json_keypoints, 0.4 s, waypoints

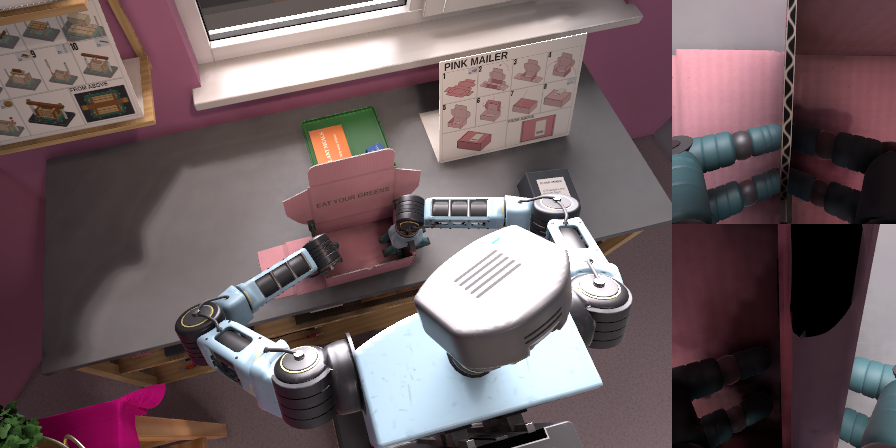R 411 -79 776, 0 -4 -100, 2 -100 4, 15, tips 19 -15 109, 19 16 109, -19 16 109, -19 -15 109. L 433 156 782, 30 1 -95, 2 -100 0, 0, tips 19 6 107, 19 -6 106, -19 -7 108, -19 6 108. Base. Camera -7 205 1956, 41 -9 -91, -24 -97 -1
{"right": {"points": [410.9, -73.8, 895.8, 410.7, -61.5, 775.1, 411.4, -96.6, 776.6], "thumb": [18.6, -15.1, 108.8], "index": [18.6, 16.2, 109.1], "middle": [-18.6, 15.8, 108.9], "ring": [-18.6, -15.5, 108.7]}, "left": {"points": [397.4, 154.9, 896.1, 433.6, 145.6, 781.6, 433.2, 165.6, 781.6], "thumb": [18.6, 6.5, 107.4], "index": [18.6, -6.4, 106.3], "middle": [-18.6, -6.7, 108.1], "ring": [-18.6, 6.5, 107.9]}, "base": [0.0, 0.0, 0.000]}

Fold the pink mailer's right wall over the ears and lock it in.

{"right": {"points": [409.9, -76.1, 888.0, 409.6, -69.3, 767.6, 410.0, -94.0, 768.7], "thumb": [18.6, -6.8, 109.7], "index": [18.6, 14.8, 109.4], "middle": [-18.6, 14.6, 109.3], "ring": [-18.6, -7.6, 109.7]}, "left": {"points": [406.2, 160.0, 919.3, 432.9, 149.8, 802.2, 432.4, 171.4, 802.2], "thumb": [18.6, 8.6, 107.7], "index": [18.6, -8.1, 106.7], "middle": [-18.6, -8.7, 107.7], "ring": [-18.6, 7.5, 107.7]}}
